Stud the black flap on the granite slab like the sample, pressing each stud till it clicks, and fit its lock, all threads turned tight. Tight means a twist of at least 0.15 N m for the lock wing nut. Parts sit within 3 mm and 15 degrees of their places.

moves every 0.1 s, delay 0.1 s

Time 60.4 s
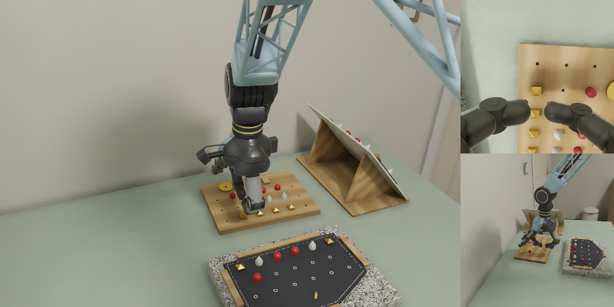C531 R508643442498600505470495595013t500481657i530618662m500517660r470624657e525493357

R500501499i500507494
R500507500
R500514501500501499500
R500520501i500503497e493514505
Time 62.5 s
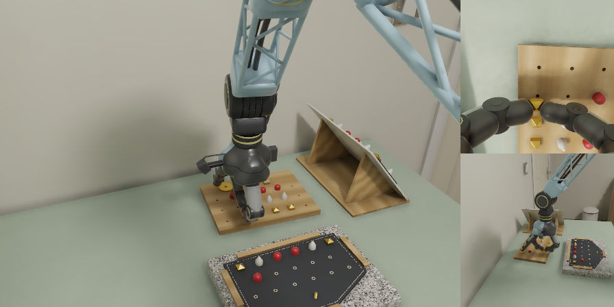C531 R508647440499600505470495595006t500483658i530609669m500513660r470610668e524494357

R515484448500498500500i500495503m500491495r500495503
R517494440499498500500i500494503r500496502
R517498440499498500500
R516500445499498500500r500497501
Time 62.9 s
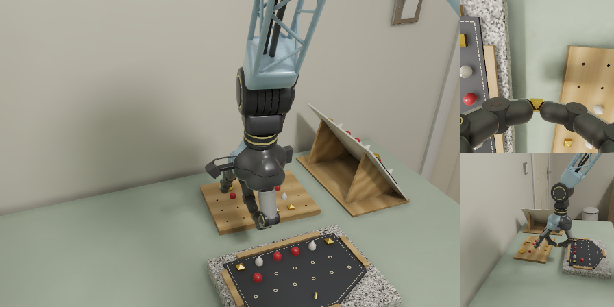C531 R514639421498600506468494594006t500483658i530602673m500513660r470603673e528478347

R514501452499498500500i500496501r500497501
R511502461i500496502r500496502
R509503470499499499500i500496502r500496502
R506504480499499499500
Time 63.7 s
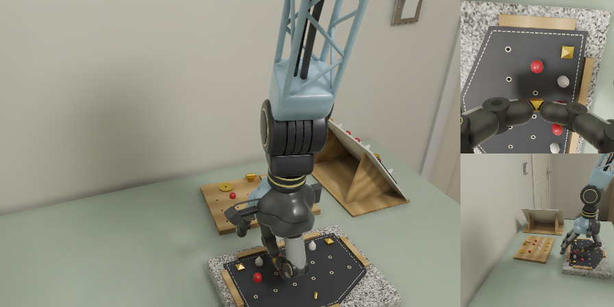C531 R521640395498600505464494593006t500483658i530595677m500513660r470596676e533468340

hold
R500505501t500509495i500501499m500487493
R499510501t500510494m500485491
R499512500t500511494m500484491
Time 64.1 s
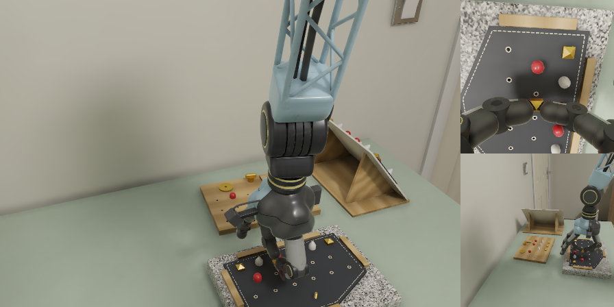C531 R521642395498600505464495593006t500483658i530595676m500513660r470596676e533468340

R500511500r500499500
R500509500i500499500
R500508500
R500509500
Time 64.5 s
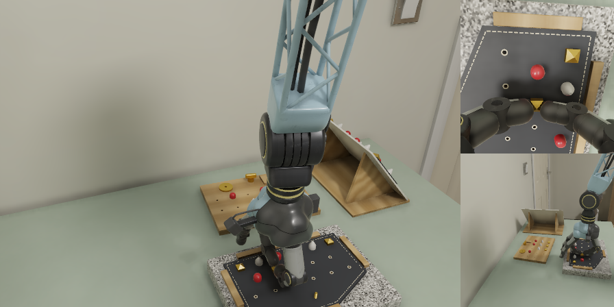C531 R521646395498600505464495593006t500484658i530595676m500513661r470595676e532471343

R500510499
hold
R499507500
hold
hold
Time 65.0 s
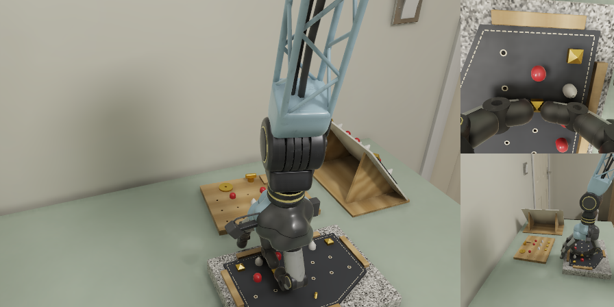C531 R521647395498600505464494593007t500484658i530594676m500514660r470595676e532473345

R499505500t500505498m500491496
R499503500t500501500m500499500
R499501499t500499500m500501500
R499500499
R499499500t500498500m500502500
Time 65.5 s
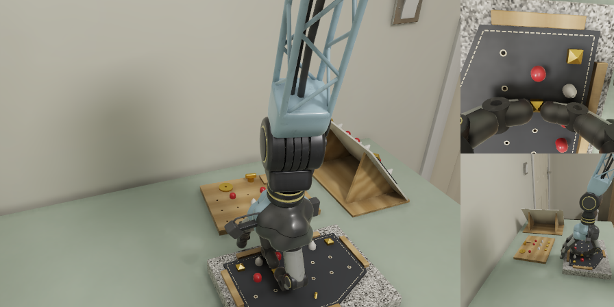C531 R521647395498600505464495593007t500483658i530594676m500514660r470595676e532473345

R500497500t500498500i500502499m500502500r500502499
R500491500t500498500i500511495m500503500r500511494
R500485502500501500500i500520489r500517491
R501482515500505500500r500517490
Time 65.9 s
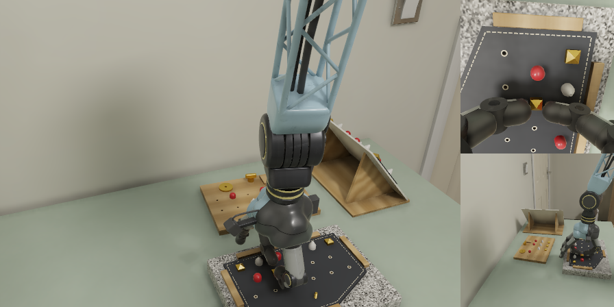C531 R521645395498600505464495593012t500481658i530600673m500516660r470600673e532472344

R501484532500509500500i500515490r500515490e494501498
R501490548500513500500i500511492r500514490e491512507
R501496557500515500500i500509493e490521515
R502499561500516500500i500507495r500506495e490527520
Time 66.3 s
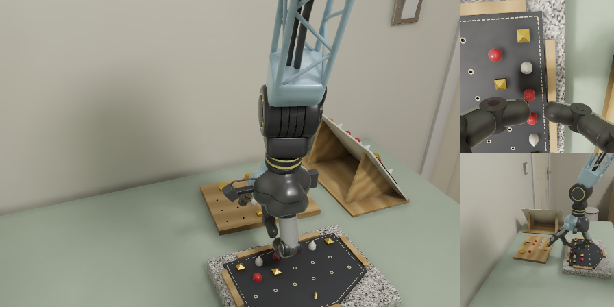C531 R521639410499600505478495598013t500481658i530619661m500517660r470620661e530472343

R502500563500516500500e491530521
R501500561500516500500e492532522
R501500559501515500500r500501499e493533521
R501501553501514501500r500501499e495531519
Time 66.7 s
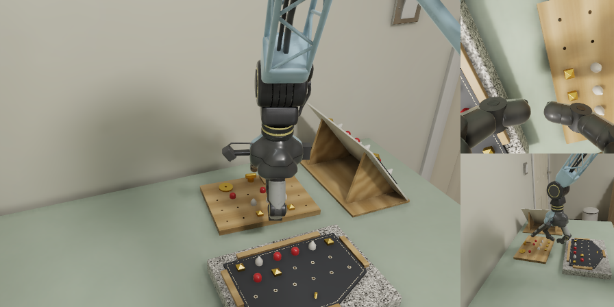C531 R522639435501600504502496600013t500481658i530625657m500517660r470624658e526484352

R502502546501512501500e498530518
R502504537501510500500e499526516
R501507528502507500500
R501508517502505500500
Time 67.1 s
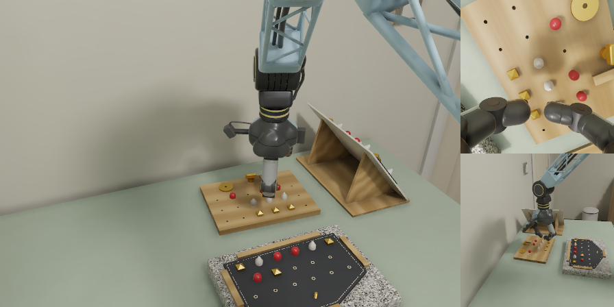C531 R523641453501600504518496598013t500481658i530624657m500517660r470625657e525497360

R501508509501503500500
R500505503
hold
hold
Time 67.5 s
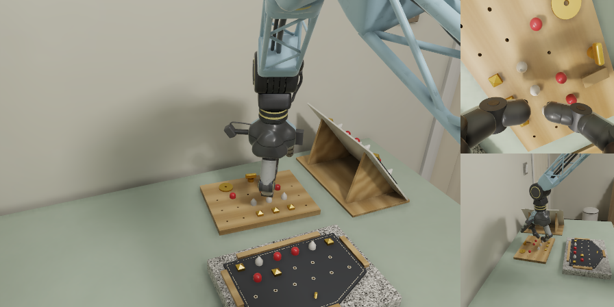C531 R523643457501600505522495597013t500481658i530624657m500517660r470625657e525503363

hold
R500507500
R500514500
R500519500
